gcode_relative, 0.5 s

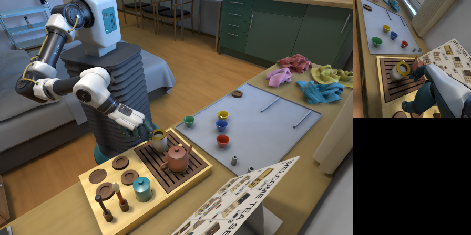R 494 -432 142, 0 0 -100, 95 31 0, 62, tips 15 8 124, 24 85 125, 6 85 125, -10 41 66, -21 39 60. Base. Camera 853 -818 631, -36 69 -63, 90 43 -4

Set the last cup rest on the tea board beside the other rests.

G91 G1 X2.0 Y0.9 Z-0.7 A-0.1 B0.1 C0.0 S61.6
M100 (base) 37.3 55.1 13.7
